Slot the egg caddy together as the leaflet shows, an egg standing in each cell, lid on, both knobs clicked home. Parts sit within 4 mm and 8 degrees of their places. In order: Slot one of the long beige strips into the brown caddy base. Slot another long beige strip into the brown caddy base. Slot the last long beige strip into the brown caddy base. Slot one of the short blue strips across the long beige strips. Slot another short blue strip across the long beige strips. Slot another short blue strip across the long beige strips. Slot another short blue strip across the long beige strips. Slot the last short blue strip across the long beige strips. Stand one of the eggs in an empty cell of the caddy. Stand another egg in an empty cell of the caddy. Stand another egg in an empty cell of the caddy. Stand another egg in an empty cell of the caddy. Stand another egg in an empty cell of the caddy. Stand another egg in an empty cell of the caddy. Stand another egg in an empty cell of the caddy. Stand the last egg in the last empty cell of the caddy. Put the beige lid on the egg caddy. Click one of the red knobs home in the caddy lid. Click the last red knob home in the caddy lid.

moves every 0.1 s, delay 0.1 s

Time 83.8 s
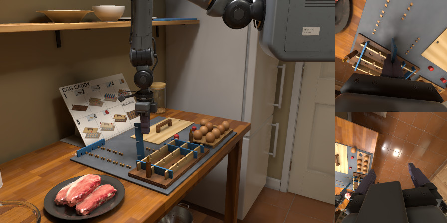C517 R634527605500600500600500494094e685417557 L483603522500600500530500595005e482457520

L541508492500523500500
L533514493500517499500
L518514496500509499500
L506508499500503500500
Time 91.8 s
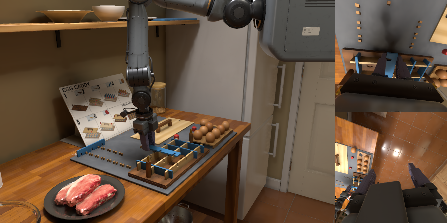C517 R634527605500600500600500494094e685418557 L482618521509599514554483583029e477474523

hold
L500500500
L499504500
L499507501
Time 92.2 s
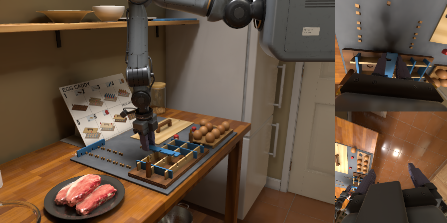C517 R634527605500600500600500494094e685418557 L482619521509599514554484583029e477475523

L499506501
L499504500500500501513
L500502500
L501501500
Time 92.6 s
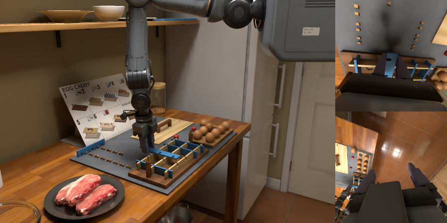C517 R634527605500600500600500494094e685418557 L481621521508599514554484583029e476477523

hold
hold
hold
hold
L501499499496500502500
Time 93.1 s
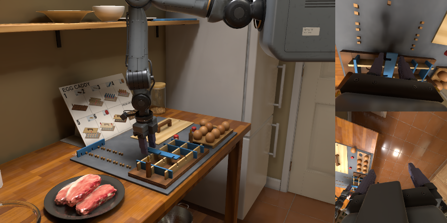C517 R634527605500600500600500494094e685418557 L481621521508599514554484583042e476477523

L502497498492500505500
L503496498491500506500
L507497495492500505500
L516498489495500503500
